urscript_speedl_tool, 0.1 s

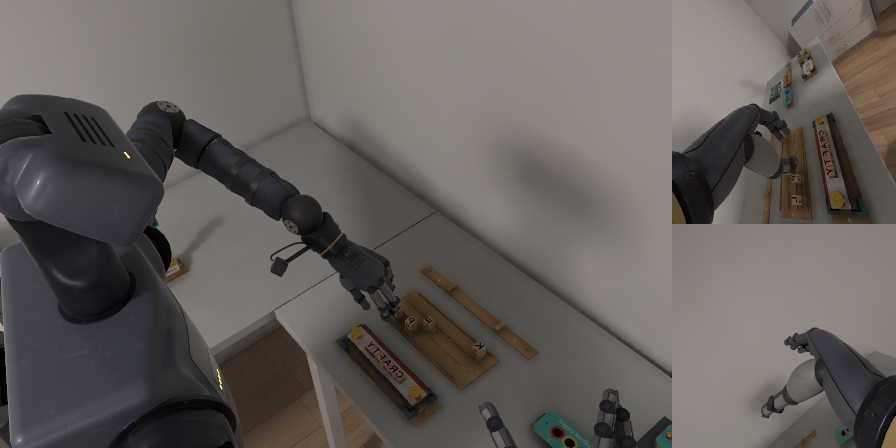R 146 573 332, 9 -3 100, 98 -20 -9, 96, tips 15 -12 123, 21 106 124, 4 106 125, -13 107 122, -28 104 102. L -30 891 743, 24 97 -4, -75 20 63, 35, tips 16 -22 125, 23 -72 125, 6 -72 125, -10 -40 66, -21 -39 60. Camera 1878, -8 67 74, 99 12 0

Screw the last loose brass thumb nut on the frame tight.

speedl(in_tool([0.000, 0.000, 0.000, 0.00, 0.00, 0.00]), a=5) # right
rq_move(0) # right
set_thumb([0.000, 0.000, 0.000]) # right
set_index([0.000, 0.000, 0.000]) # right
set_middle([0.000, 0.000, 0.000]) # right
set_ring([0.000, 0.000, 0.000]) # right
set_little([0.000, 0.000, 0.000]) # right
speedl(in_tool([-0.015, 0.028, -0.014, 0.05, -0.06, -0.22]), a=5) # left
rq_move(162) # left
set_thumb([0.000, 0.000, 0.000]) # left
set_index([0.000, 0.000, 0.000]) # left
set_middle([0.000, 0.000, 0.000]) # left
set_ring([0.000, 0.000, 0.000]) # left
set_little([0.000, 0.000, 0.000]) # left
